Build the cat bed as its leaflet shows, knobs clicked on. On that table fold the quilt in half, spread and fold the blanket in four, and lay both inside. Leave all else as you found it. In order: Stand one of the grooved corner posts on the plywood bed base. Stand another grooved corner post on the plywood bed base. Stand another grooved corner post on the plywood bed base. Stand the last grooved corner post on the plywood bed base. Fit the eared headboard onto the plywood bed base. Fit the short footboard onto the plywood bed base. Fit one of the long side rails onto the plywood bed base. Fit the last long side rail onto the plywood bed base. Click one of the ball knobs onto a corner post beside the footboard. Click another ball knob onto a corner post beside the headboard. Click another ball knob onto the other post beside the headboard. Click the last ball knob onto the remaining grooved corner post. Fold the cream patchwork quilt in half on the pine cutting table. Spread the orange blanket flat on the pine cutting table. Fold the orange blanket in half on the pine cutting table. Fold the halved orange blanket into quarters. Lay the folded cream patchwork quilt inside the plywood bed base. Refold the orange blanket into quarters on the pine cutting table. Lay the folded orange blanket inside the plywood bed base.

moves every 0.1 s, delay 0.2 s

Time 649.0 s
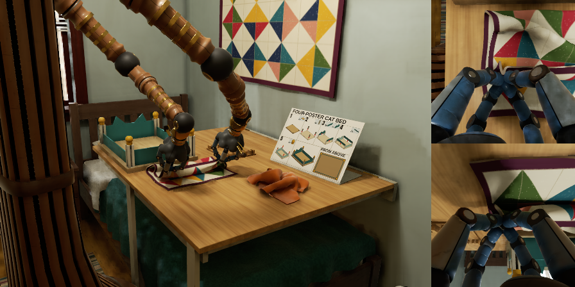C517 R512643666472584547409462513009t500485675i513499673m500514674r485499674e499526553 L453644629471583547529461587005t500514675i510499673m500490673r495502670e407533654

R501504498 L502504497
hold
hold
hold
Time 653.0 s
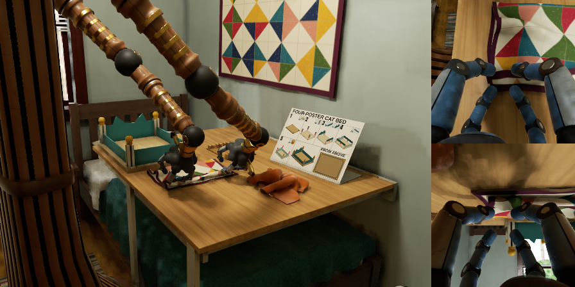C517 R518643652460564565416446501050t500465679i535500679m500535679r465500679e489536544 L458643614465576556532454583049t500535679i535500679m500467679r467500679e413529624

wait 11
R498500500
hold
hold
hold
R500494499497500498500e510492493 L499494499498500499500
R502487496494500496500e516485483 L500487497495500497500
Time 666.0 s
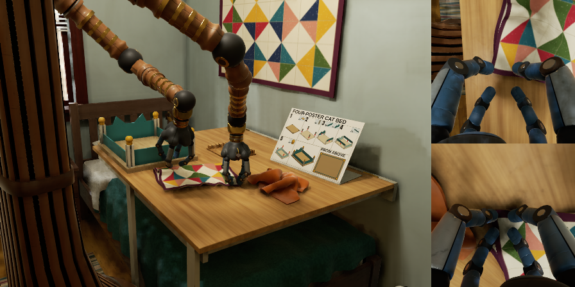C517 R525653626500600500427501569033t500473679i526500679m500526679r474500679e510512551 L459624609480593532526474593050t500535679i535500679m500466679r465500679e407530662

R498503500
R499502500
hold
hold
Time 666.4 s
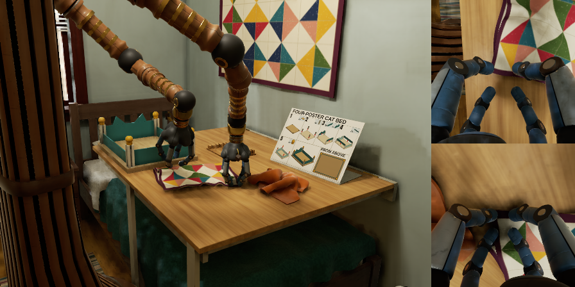C517 R525654626500600500427500569034t500473679i527500679m500526679r474500679e509512552 L459624609480593532526474593050t500535679i535500679m500466679r465500679e407530662

Rt500502500i498500500m500498500r502500500
Rt500505500i496500500m500496500r504500500
Rr504500500
Rt500505500i496500500m500496500r504500500
Rt500505500i496500500m500496500r504500500
Rt500505500i496500500m500496500r504500500
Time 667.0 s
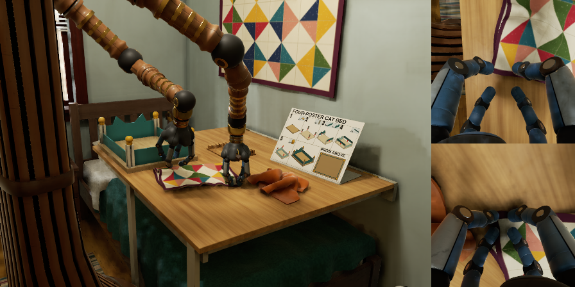C517 R525654626500600500427500569026t500478679i523500678m500523679r477500679e509513552 L459624610480593532526474593050t500535679i535500679m500466679r465500679e407530662

Rt500505500i495500500m500495500r505500500
Rt500505500i495500500m500495500r505500500
Rt500506500i495500500m500494500r505500500
Rt500506500i494500500m500494500r506500500
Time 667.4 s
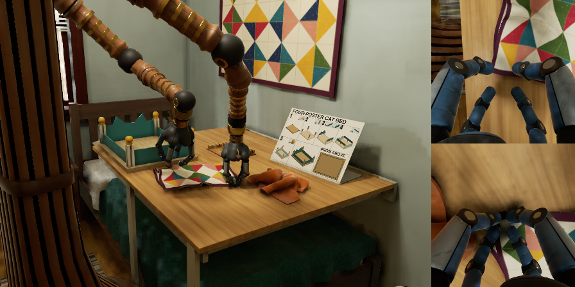C517 R525654626500600500427500569018t500482679i520500679m500520679r480500679e509512552 L459624610480593532526474593050t500535679i535500679m500466679r465500679e407530662

Rt500506499i494500499m500493499r506500499
Rt500506499i493500499m500492499r507500499
Rt500506500i492501499m500492499r508500499
Rt500505500i497501499m500497498r503500499
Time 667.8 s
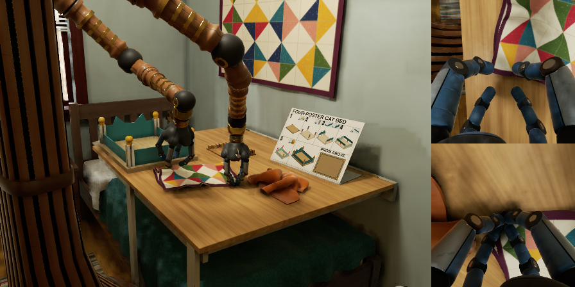C517 R525654626500600500427500569007t500489679i516499680m500516680r484500680e509512552 L459624610480593532526474593050t500535679i535500679m500466679r465500679e407530662

Rt500507500
Rt500509497i487501494m499486493r513501494
Rt500515489i473500484m499472484r526500484
R498503499t500522482i462500474m499461474r538500474
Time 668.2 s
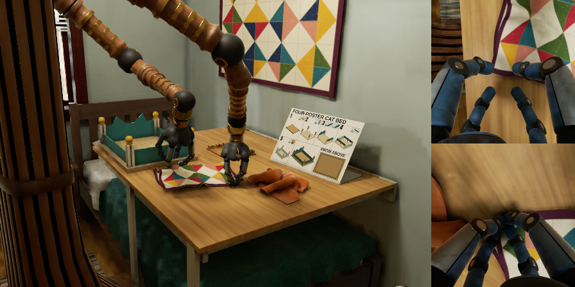C517 R525653626500600500427500569001t500495681i515500681m501515681r486500681e509512552 L459624609480593532526474593050t500535679i535500679m500466679r465500679e407530662

Rt500525481i460499471m499461471r541500470
Rt500525482i461499471
hold
hold
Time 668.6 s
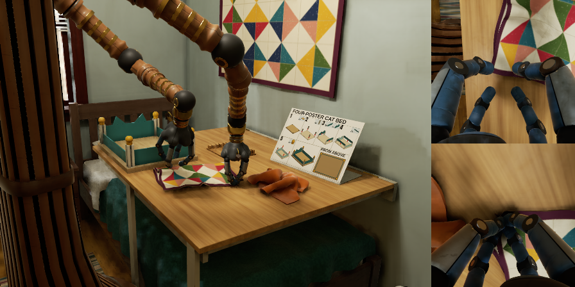C517 R525653626500600500427500569000t500495679i512500680m501509679r488500680e509512552 L459624610480593532526474593050t500535679i535500679m500466679r465500679e407530662

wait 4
R499500500500499500500
R499497503500497500500e504494505
R500492506499496500500
R500487508499495501500
R500487511500492501500
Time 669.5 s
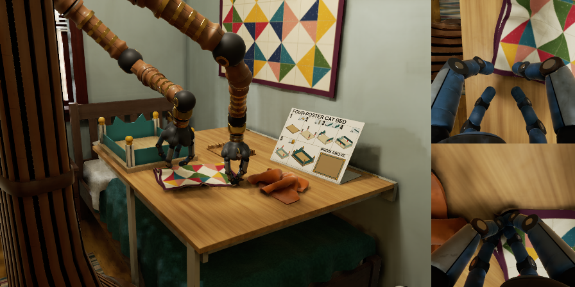C517 R525652627500600500425500566000t500495679i512500680m500508679r488500680e511510553 L459624609480593532526474593050t500535679i535500679m500466679r465500679e407530662

R500490513500490500500
R499494515500489500500
R500497516500488500500
R500498513500490500500t500523482i462500471m499465473r538500471
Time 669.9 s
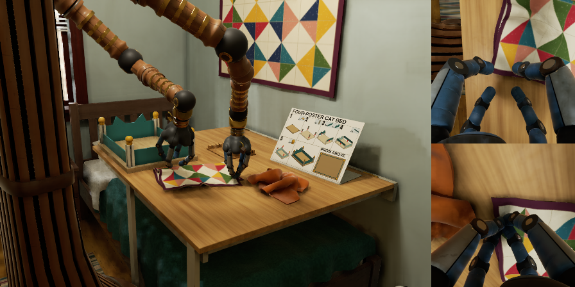C517 R526647632500600500418500557000t500495679i512500680m501508679r488500680e512508555 L459624610480593532526474593050t500535679i535500679m500466679r465500679e407530662

R499498509500493500500
R499499505t500524482i461500471m499464472r539500470
Rt500522484i465501474m500468475r536501473
Rt500516489i473501482m500476483r528501481
